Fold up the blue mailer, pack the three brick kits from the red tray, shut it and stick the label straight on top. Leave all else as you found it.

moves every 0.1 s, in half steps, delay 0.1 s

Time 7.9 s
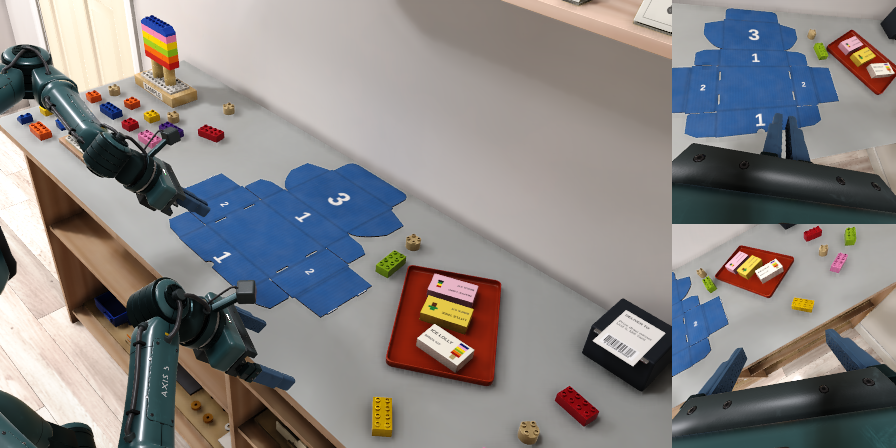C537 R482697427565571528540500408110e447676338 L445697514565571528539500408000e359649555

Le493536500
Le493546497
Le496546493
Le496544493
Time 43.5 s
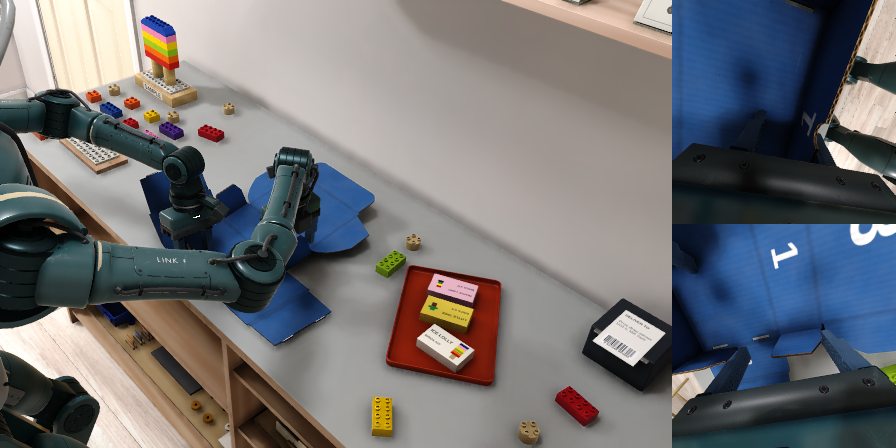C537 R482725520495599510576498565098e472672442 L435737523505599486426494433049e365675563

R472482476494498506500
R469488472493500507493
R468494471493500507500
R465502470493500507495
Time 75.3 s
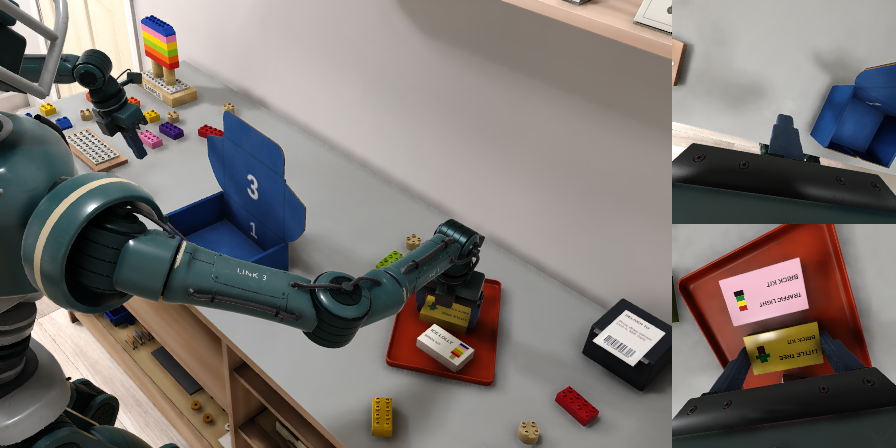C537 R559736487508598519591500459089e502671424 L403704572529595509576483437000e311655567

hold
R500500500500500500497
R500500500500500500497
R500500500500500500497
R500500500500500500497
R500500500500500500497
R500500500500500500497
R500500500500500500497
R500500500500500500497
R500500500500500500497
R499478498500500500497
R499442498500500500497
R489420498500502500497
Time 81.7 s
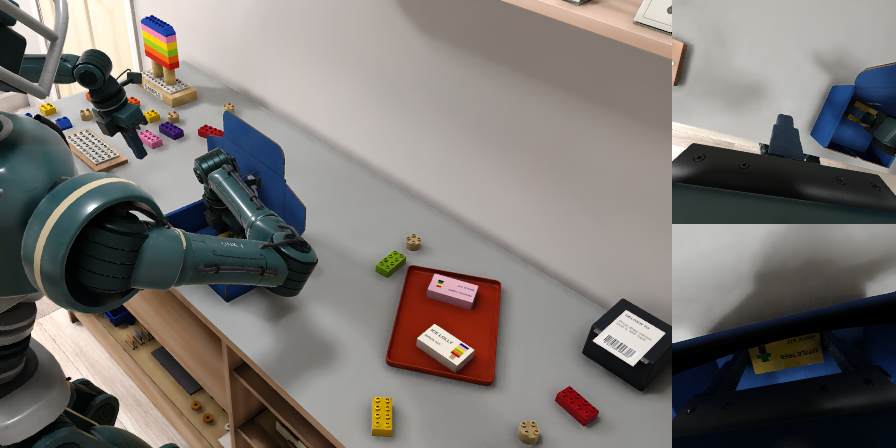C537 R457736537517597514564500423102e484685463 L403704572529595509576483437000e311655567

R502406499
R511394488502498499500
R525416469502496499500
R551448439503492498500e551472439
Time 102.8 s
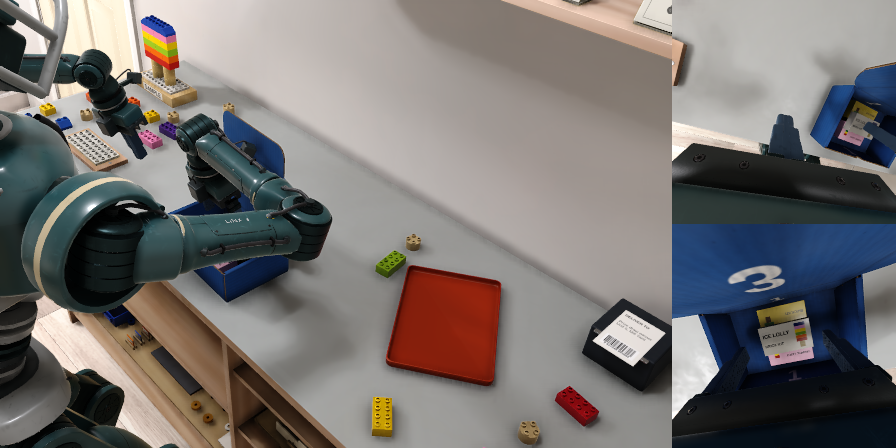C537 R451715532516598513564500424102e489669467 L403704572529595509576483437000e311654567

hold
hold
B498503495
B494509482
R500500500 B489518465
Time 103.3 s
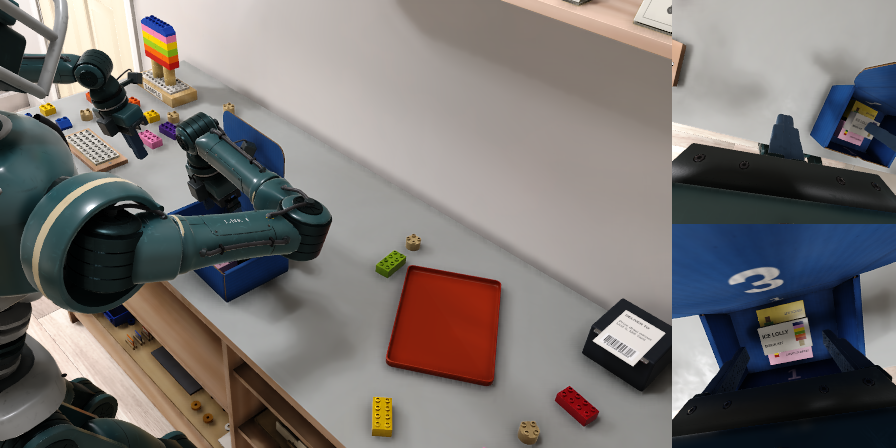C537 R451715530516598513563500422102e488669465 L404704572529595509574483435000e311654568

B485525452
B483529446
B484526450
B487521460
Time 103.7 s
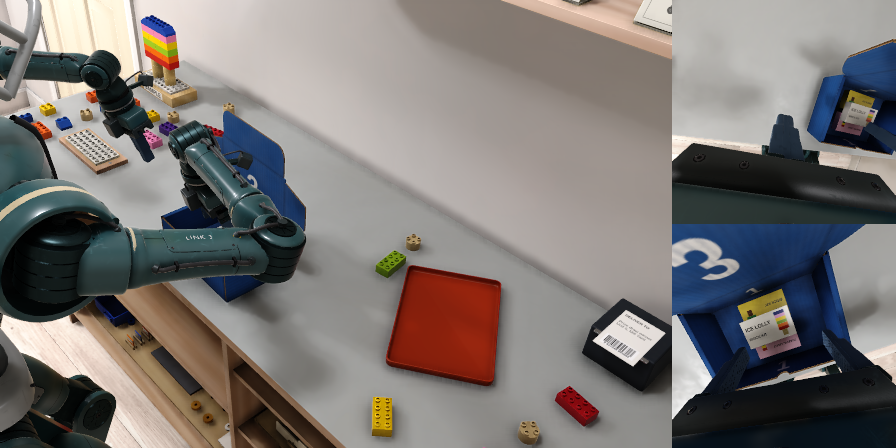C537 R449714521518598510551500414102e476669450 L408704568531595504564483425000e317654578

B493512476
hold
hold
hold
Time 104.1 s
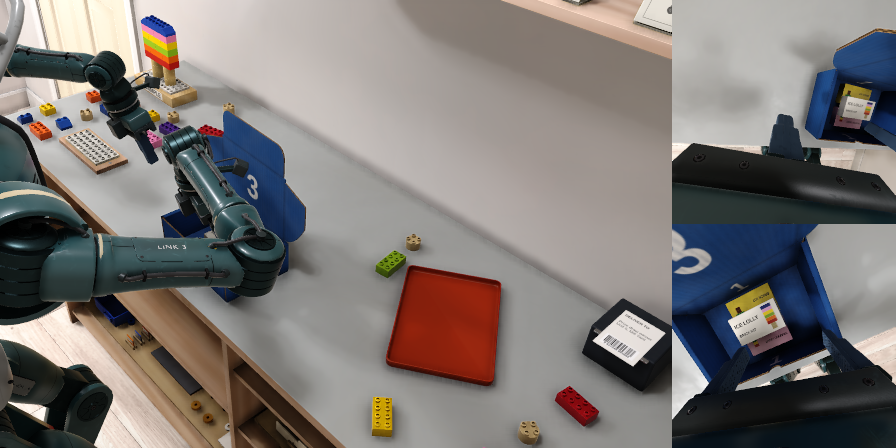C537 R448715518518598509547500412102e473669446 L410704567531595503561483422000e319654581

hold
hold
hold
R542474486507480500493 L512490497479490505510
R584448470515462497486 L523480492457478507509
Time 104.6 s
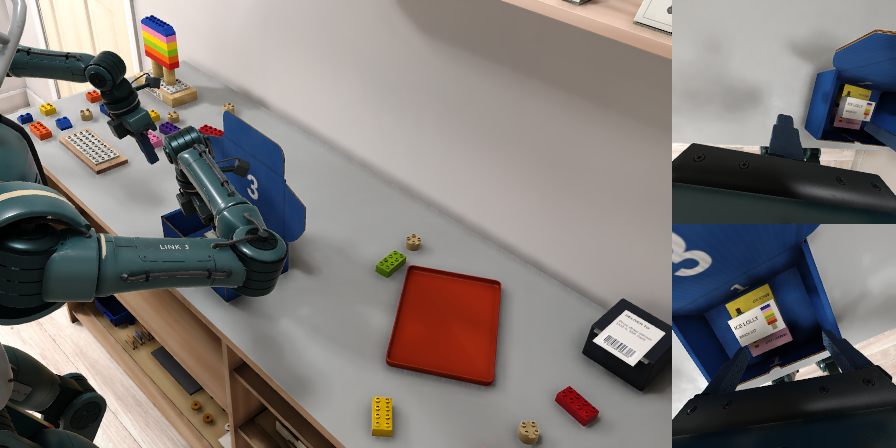C537 R449714518518598510549500413102e474668443 L410704567530595502561482423000e320654581

R607436462519454497500 L533472488448474509500
R601438463518452498491 L531472489448474509505
R599436464518452498500 L530472491448474509500
R596438467518452498493 L532470493448474509508
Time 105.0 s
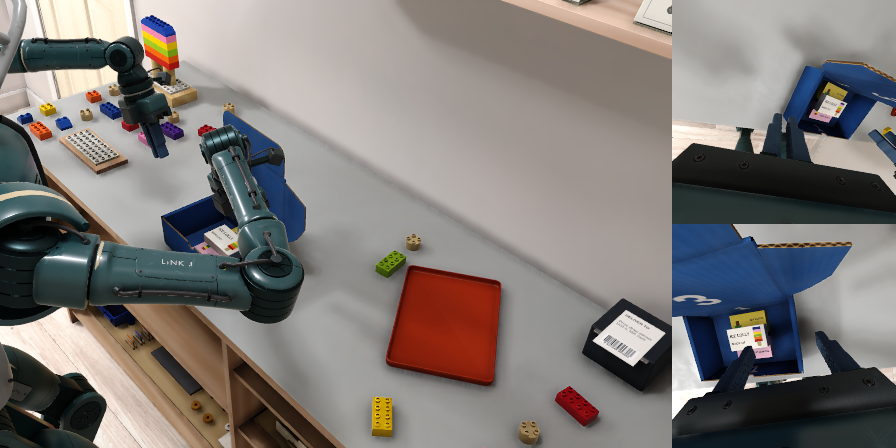C537 R468702511515595526572508431082e480662425 L415699565526593475574464444009e326655582

R591442467519452497500 L533470492448474509500
R580450475519452497493 L532470493448474509504
R555468489519450497500 L531470496448474509500
R531484503518448495492 L532470498448474509504
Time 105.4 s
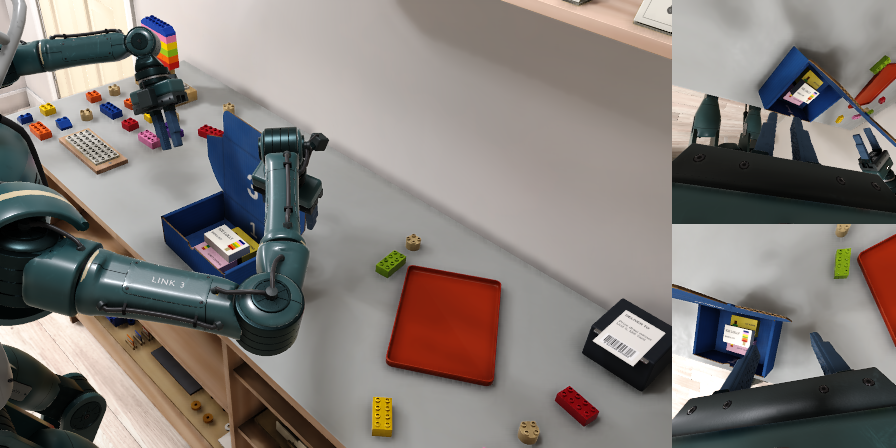C537 R488689504502590545593515466068e480658406 L423692564529577443586453480021e334659581

R516494509518446495500e498506494 L533472499448474509500
R509498513521444495492e498510501 L533470502451474509504
R506500513522444497500e498514508 L532470505451474509500
R506500513522444497492 L533470506448474509504
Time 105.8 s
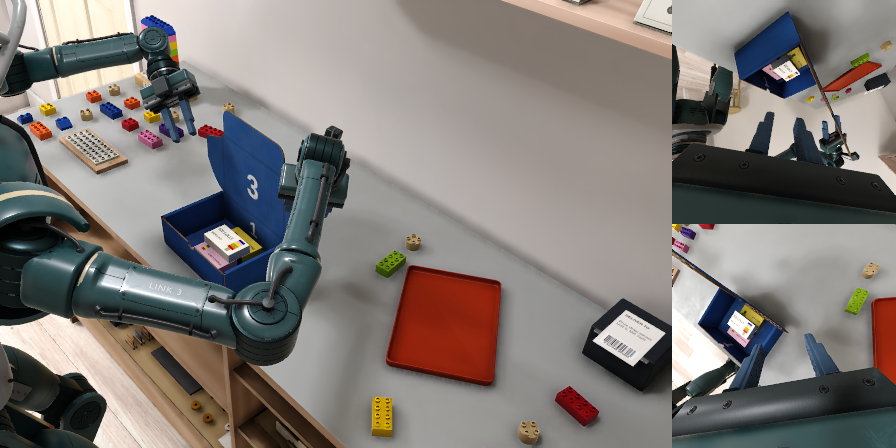C537 R492688506484582555599514508051e480660406 L430686564537554424590459515029e339662580

R506498513521446495500 L533472509448474509500
R505500514521446495493 L533472509450474508504
R505500511521446495500 L532474512451474509500e507542486
R506500508519448497500 L533474514451474509504e511556481
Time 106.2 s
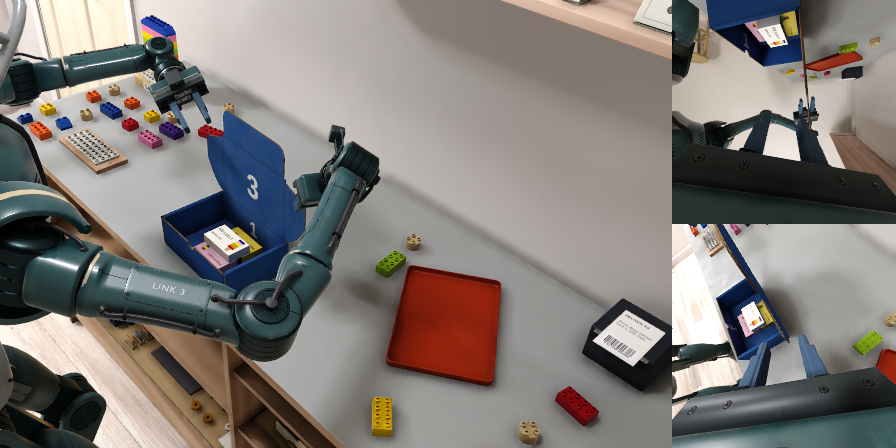C537 R493687508463574556588508547036e480664413 L437680565550526417586476545037e342669578

R503498505513466498500 L534474515448474509500e510562476
L532476515452476508500e509556474
L517484508472486505500e505536482
L507494503489494502500
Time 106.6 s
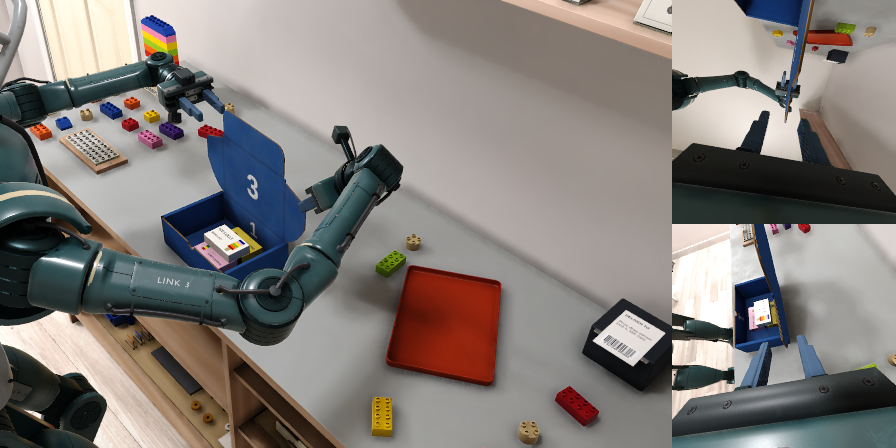C537 R493687509453570553576502564036e480664418 L444675569563501423577501563041e344680573

hold
hold
R477532520499500498493 L525500473502500499493
R458560538499502498464 L549500448502500499460
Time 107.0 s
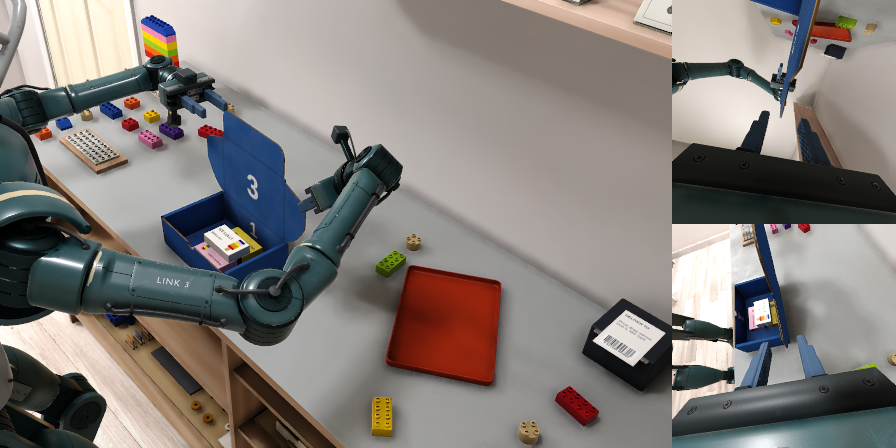C537 R493688510453570554577502564036e480665418 L444674568564500424576503564041e344680573

R463554535 L545500453
R482526517 L524500474
R493508507 L508500490
R497502502
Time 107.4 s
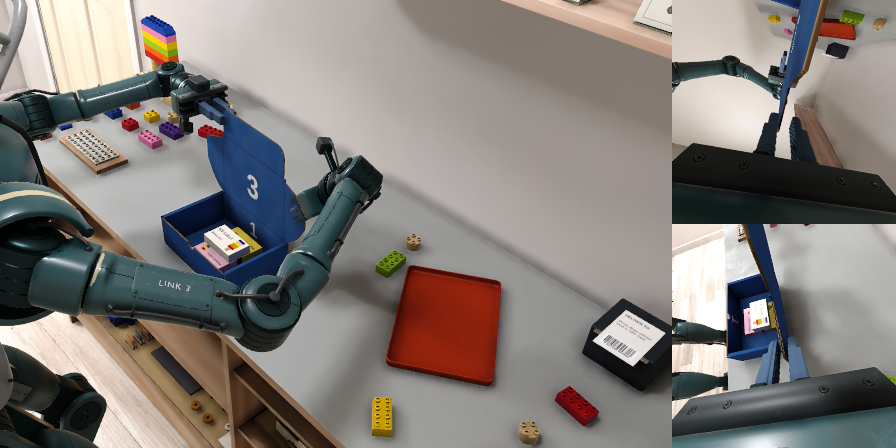C537 R487697515454571553577502564004e478669420 L452674560564500423577502564009e348682571

hold
hold
L497502495512498485500
L492502491525498469500
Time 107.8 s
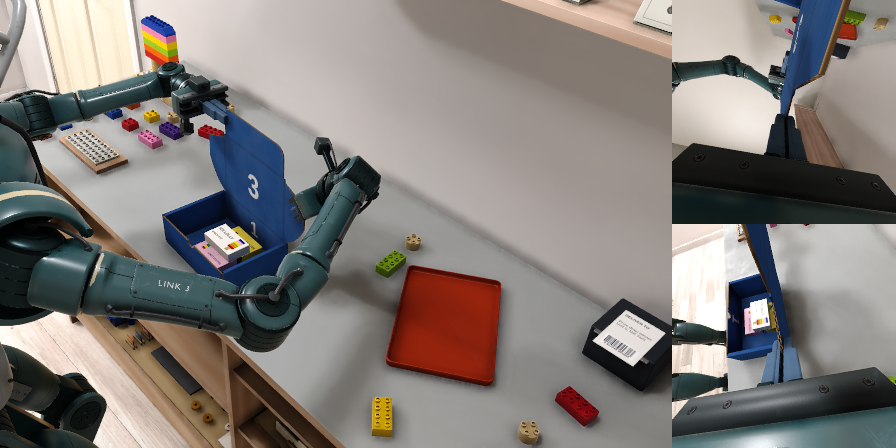C537 R487697515454571553577502563002e478669420 L452674560564500423577501564002e348682571

L485506486540498451500
L482510483551498439500e477522491
L482516483556498433500e478526488
L483520485559498431500e483530485
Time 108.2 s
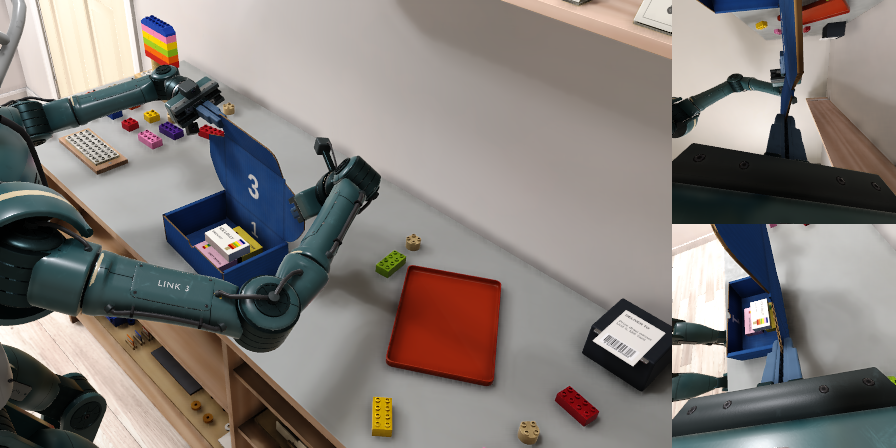C537 R487697515454571554577502563002e478669419 L449675557564500423571462559002e345685570

L485524486561498430500e486530483
L489528488561498430500e489530481
R498502501 L492530491561498430500e494528480
L496532493560498428500e498528479
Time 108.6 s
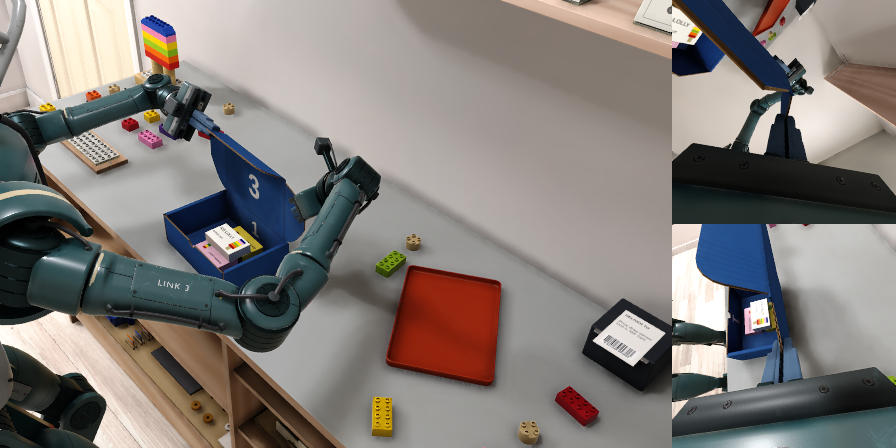C537 R487697515455571554578502563002e478669419 L445680554564500423533410528002e342693565

L501532497560498428500
L504532499560498428500
L508530504558496429500
L512528507558496429500
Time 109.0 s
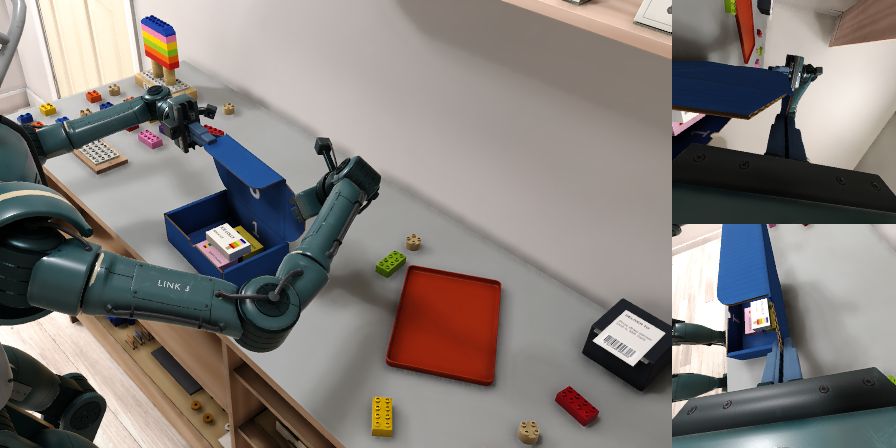C537 R487697516455571554578502563002e478669419 L444686553563500423489401491002e343697562

L514524510557496430500
L517518510553498435500
L516512509545498445500e519500492
L513508508532498459500e512498497
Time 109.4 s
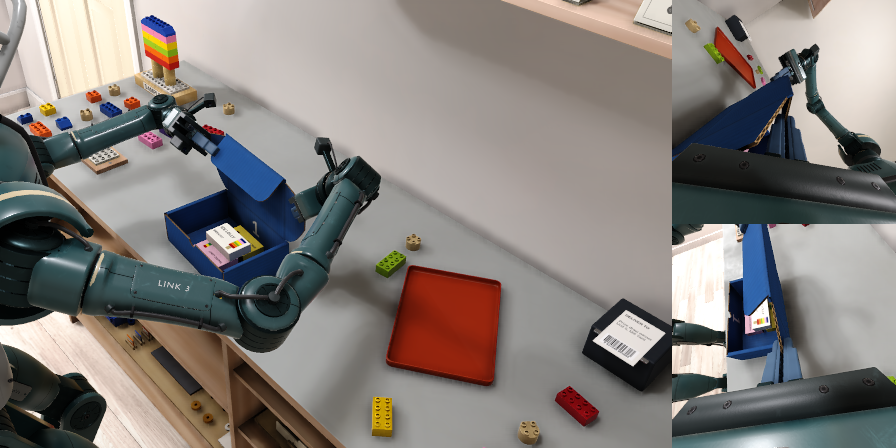C537 R487697516454571554578502563002e478669419 L447692556563500423444432453002e349699558

L507502503515498480500
L501496497495498503500
L494486492472498531500
L488478489454498553500
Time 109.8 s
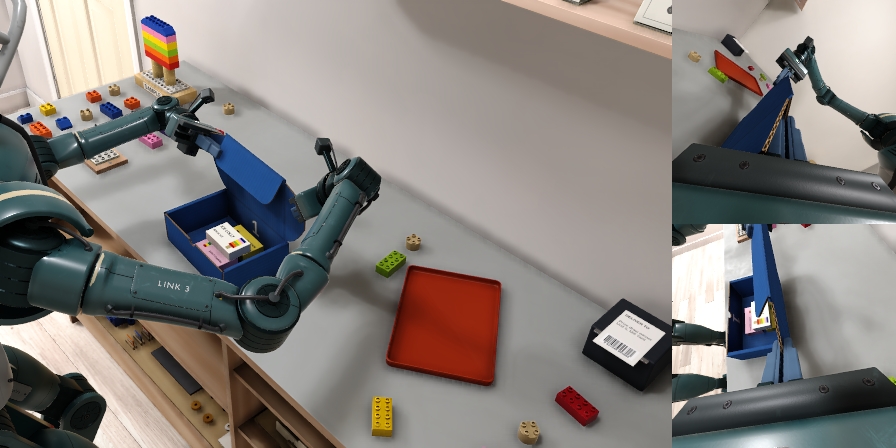C537 R487697516454571554577502563002e478669419 L447693556564501423439439449002e348699558

L487472487444498564500
L491470490443498565522
L496468493441498566500
L497470495444498564523e485482520
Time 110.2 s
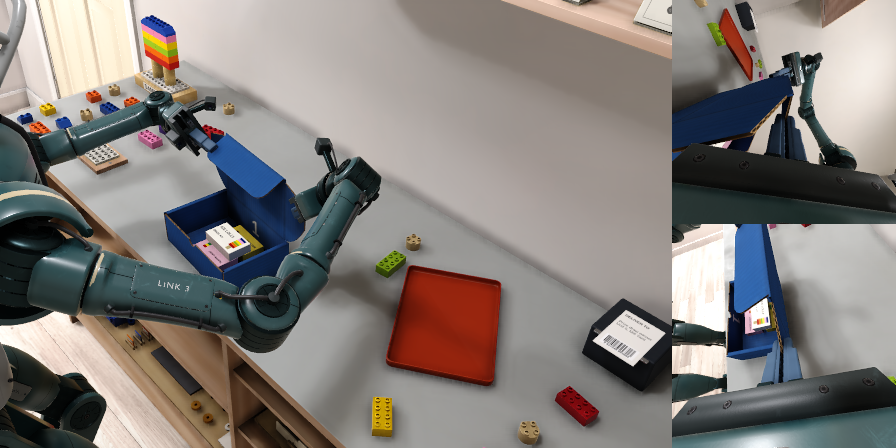C537 R487697516454571554577502563002e478669420 L445687554564501423477405480008e343698561

L499476498455500552500e486482519
L496482505467500537507
L481490522482500520500
L465498541496500505500
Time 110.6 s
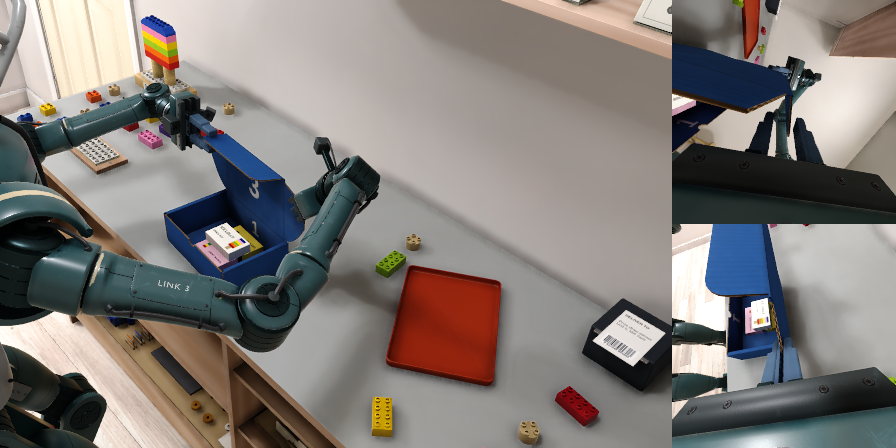C537 R487697516454571554577502563002e478669420 L444683554564500423512401510029e341695564

L459500547509504496500
L464496539520510487503
L471494532534516479500
L475494524543520474500
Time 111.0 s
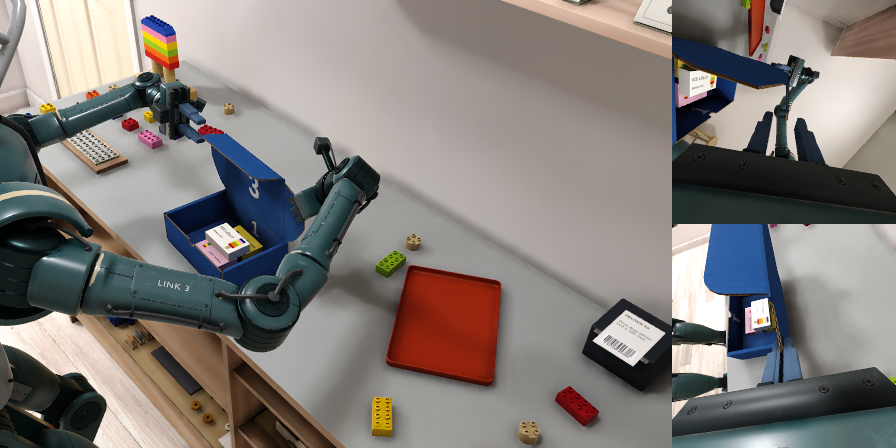C537 R487697516454571554577502563002e478669420 L437682562562503421508400503032e339692567

L479494522546522471500
L479496522547522473500
L479494522547522473500
L479494522547522473503
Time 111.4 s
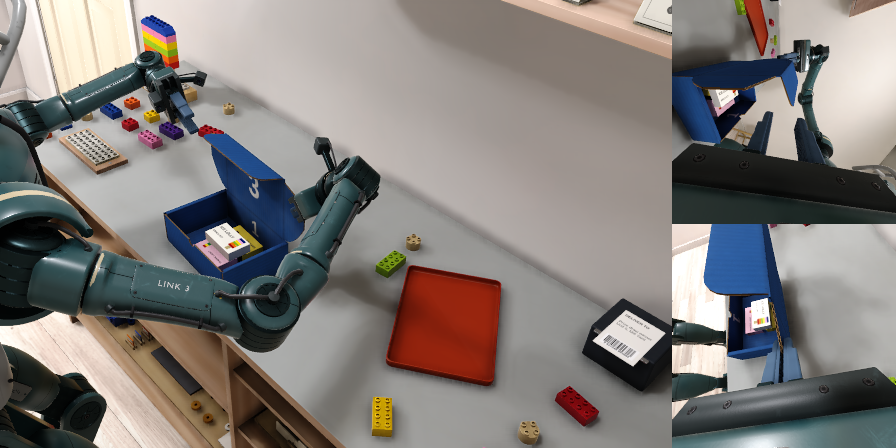C537 R487697516454571554577502563002e478669420 L432681567551518416487405471032e343685570

L480496523549522472500e505464518
L481496525548522470500e500464517
L484498526546522471500
L490502521547522473500
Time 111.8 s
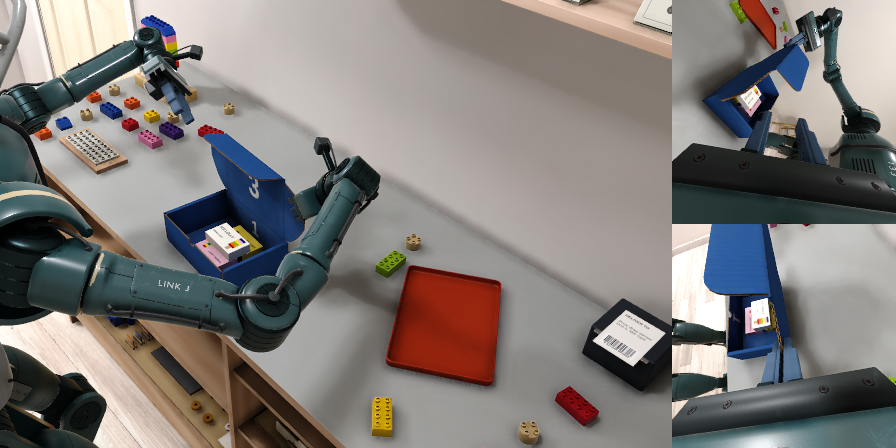C537 R487697516454571554577502563002e478669420 L427680573543540419459429443035e345677575

L502506518547522473500
L515512514545522474500
L527520511544522473500
L536526507544520473500
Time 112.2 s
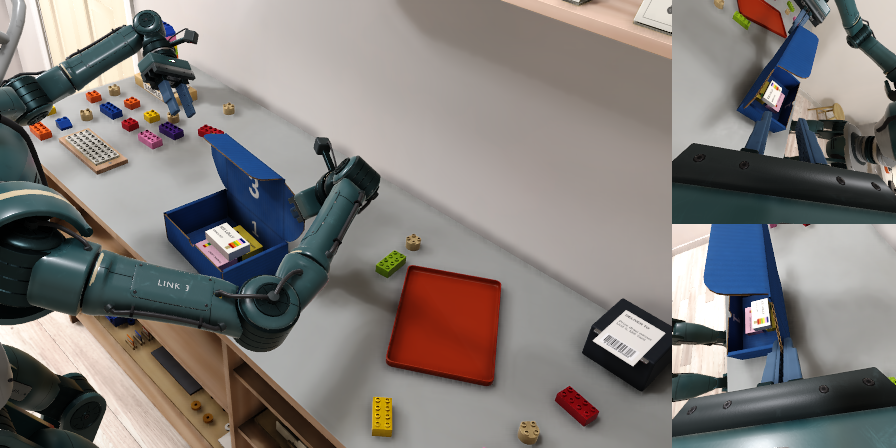C537 R487697516454571554577502563002e478669420 L427681576540556428439457433035e346674575

L545528506544520473500
L545526506544520475500
L528516503528512484500
L510506500
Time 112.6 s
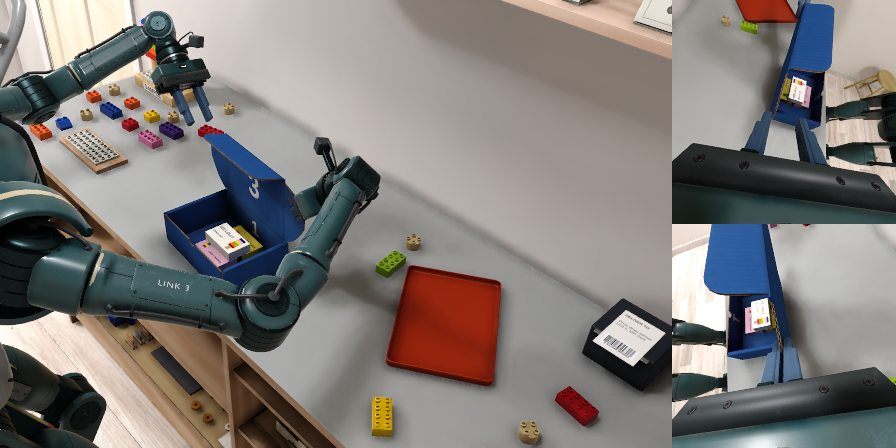C537 R487697516454571554577502563002e478669420 L437687578543570443423496436035e351673574

hold
hold
L526532475502500499496
L547558456503502498481
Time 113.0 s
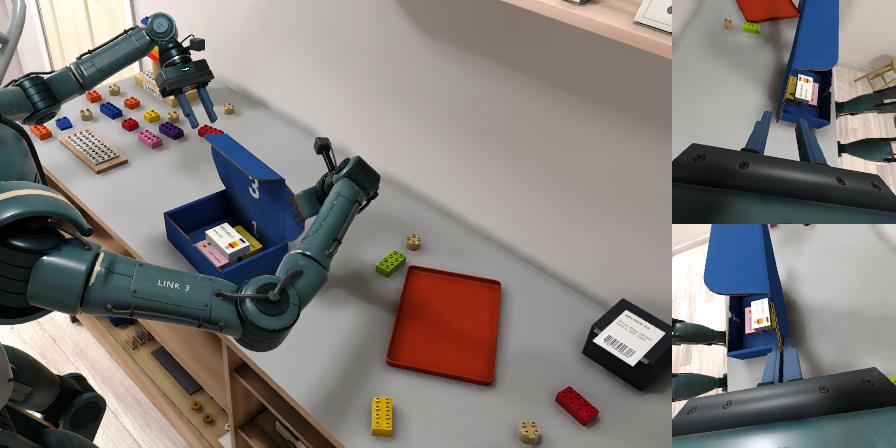C537 R487697516454571554577502563002e478669420 L437688578544571444423498437035e350674574

L541550460
L519524482500500500466
L507510493
L504508495
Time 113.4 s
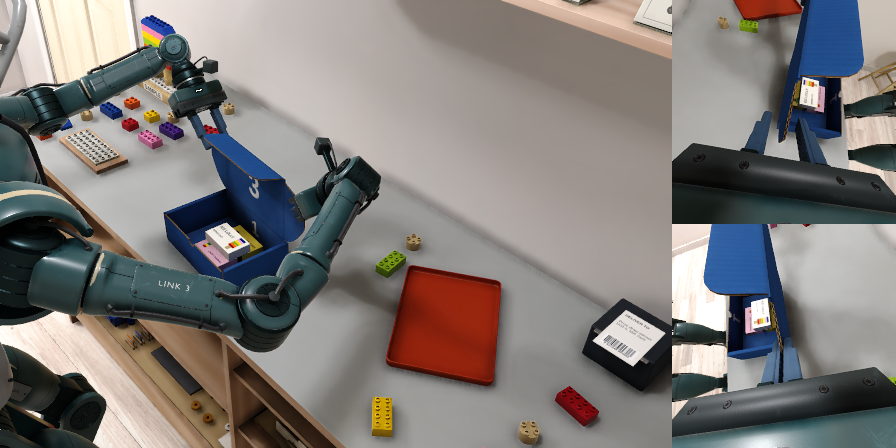C537 R487697516454571554577502563002e478669420 L444697571544571445422499437031e354678571

hold
hold
hold
hold
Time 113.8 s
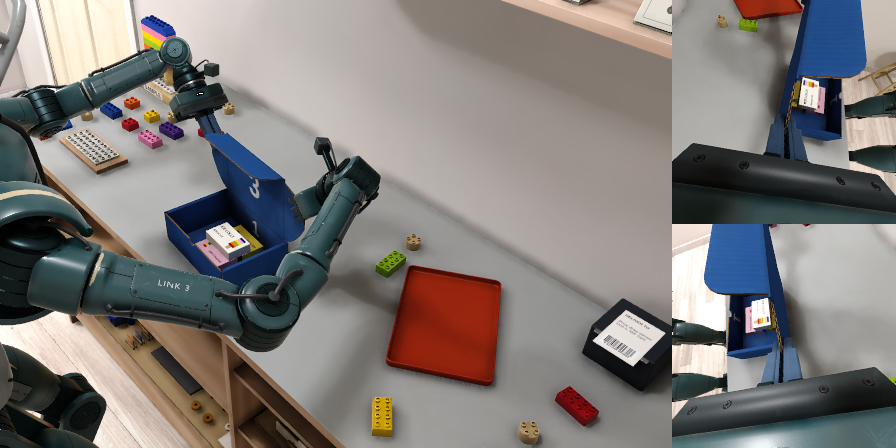C537 R487697516454571554577502563002e478669420 L445698570544571445422499437003e354679571

hold
hold
L501498502
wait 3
R495502496500518500500 L497500499500486500500
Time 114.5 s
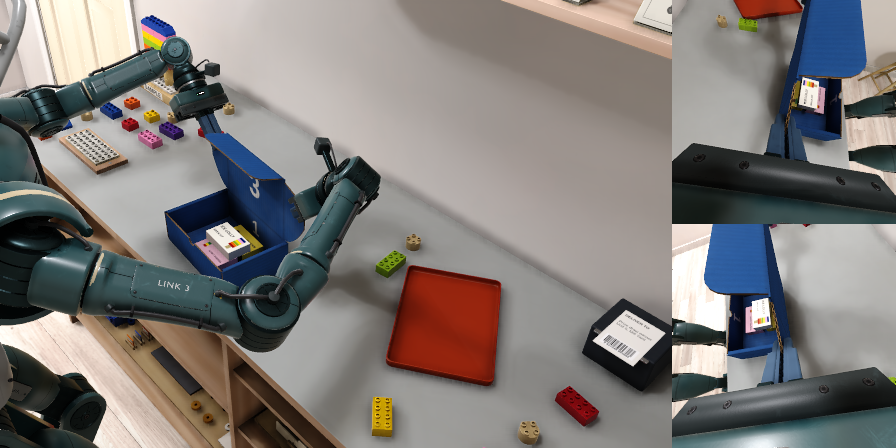C537 R487697516454571554577502563002e478669420 L445697570543571445422499437002e355679571

R488502493501540497500e499500438 L494500494500472500500
R484502491501554497500e496498423 L488500489502454499500
R483502492499562498500e495492428 L488502486501440502500e423526504
R479502495497568499500 L490502482501432502500
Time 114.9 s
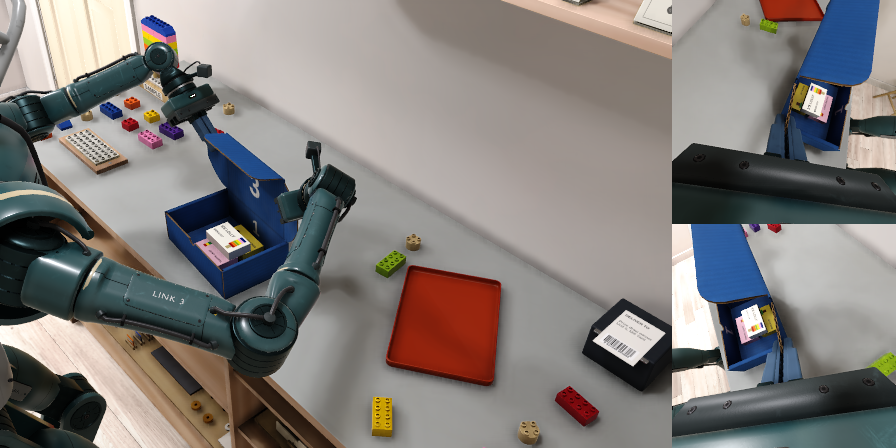C537 R484697514477571567595500533002e478669406 L443697568559571461445500416002e342684571

R478504496497570499500 L491504480501430502500
R474504498499570498500e492516488 L493504476501430502500
R473506499499570498500e492534513 L496504476503432501500
R473506504502570499500 L499506474503430501500
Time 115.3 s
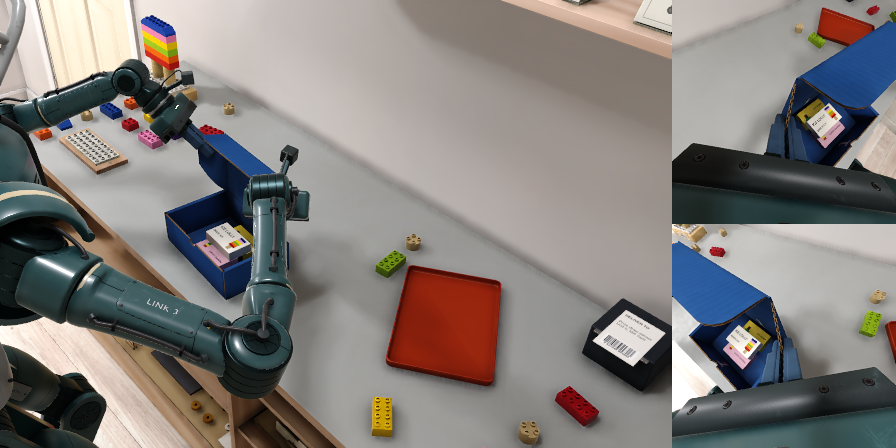C537 R479697514510570570599499487002e477669400 L441697565571570492488500401002e333687571

R476506507502568499500 L502506474502432499500
R480506509502568499500 L505508475500434500500
R482506512503564501500 L507508478500436500500
R483508511506560498500 L507508478501442497500
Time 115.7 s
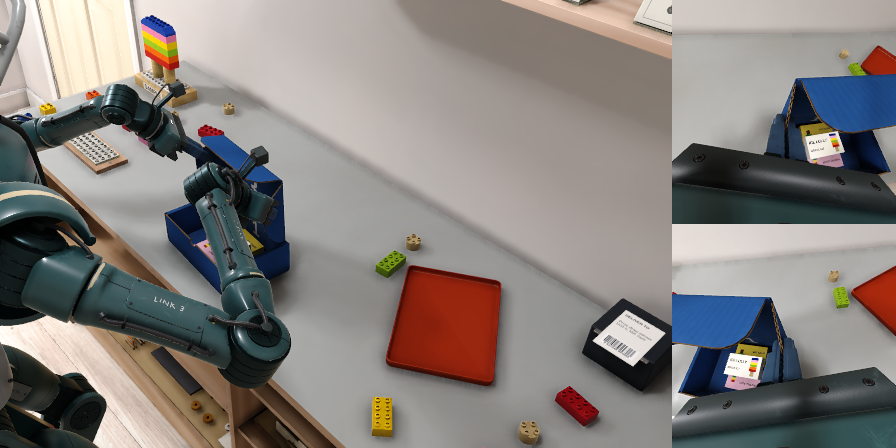C537 R475697515545568558580499440002e475678412 L441697560568567529539501408002e338694566

R484508508507552496500 L505510479503450493500
R484512501512534489500 L499514481507468488500
R482516495516518484500 L490518482512484482500
R481518489519506478500 L484522484517496479500
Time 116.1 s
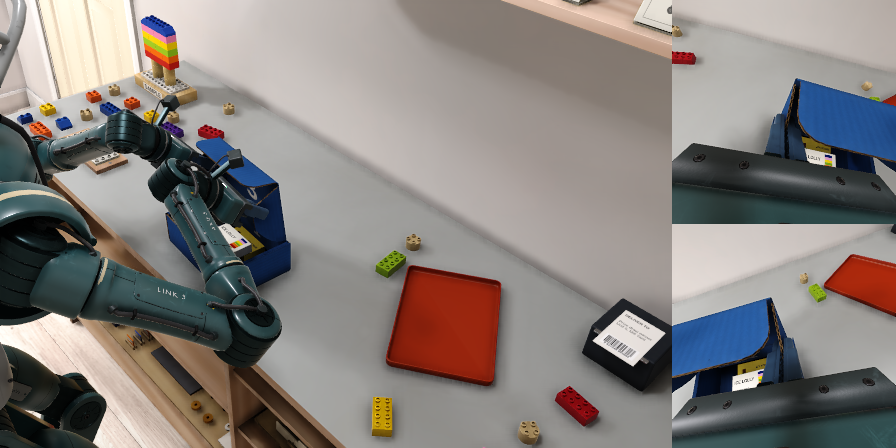C537 R471698515566559546557501418002e471685427 L441698556561559553566499425002e348700558

R479522487519502475500e490520478 L482524483520500477500
R481524486521500474500e490518475 L483528485520500477500
R481524486520498472500 L483530485521500474500
R484524487518498473500 L485530488520502477500
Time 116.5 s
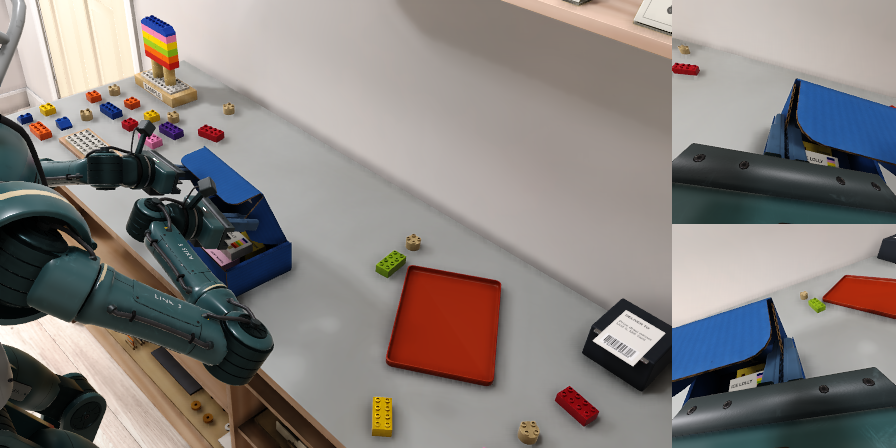C537 R466703512578533553556503417002e467691422 L436702552572533561566496425002e334706554

R485522488516496474500 L486530490520502479500
R487520492514498478500 L487528492519502482500
R489518495512498482500 L490526492514500485500
R494510499508500490500 L495518496507500493500
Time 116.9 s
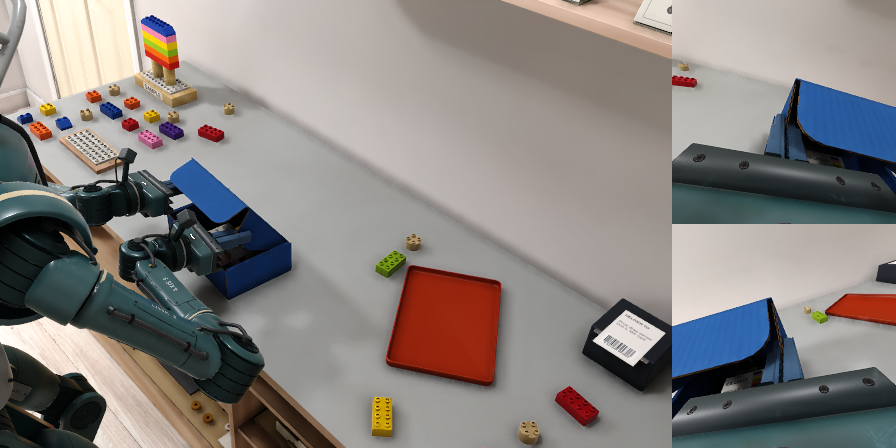C537 R464707510581515557557503418002e465695418 L434706550576514563564496423002e326708551

R497504499
hold
hold
L501508502501500504520
L500508500502502506500
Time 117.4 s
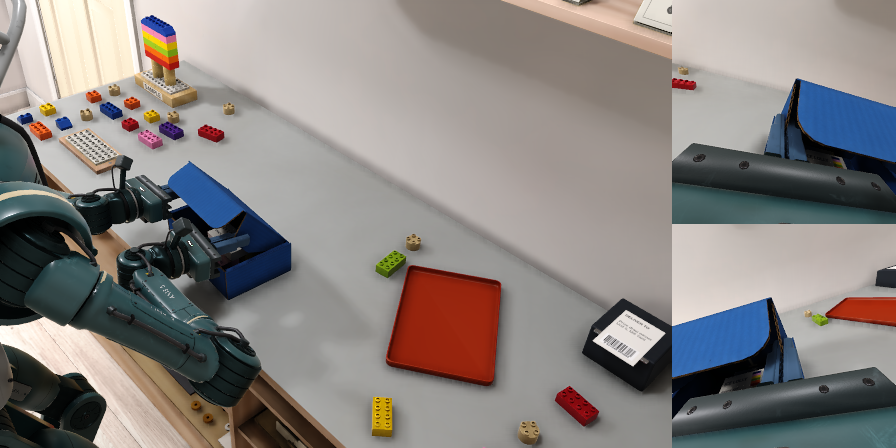C537 R464708510581511557557503418002e464696418 L433707550577510563564496423002e325708550

L492506496
L485500488
L469498475
L457496471
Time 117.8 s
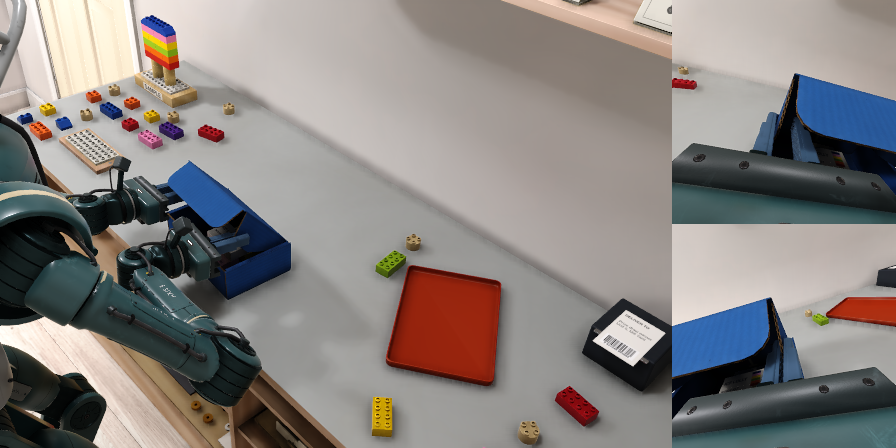C537 R463708510581511558558503418002e464696418 L431707548577512563563498423022e322708550

R500500500500500500500 L449498496e456484510
L447500529e444464531
L449502556501502502500e434446542
L455504569502506506504e433432548
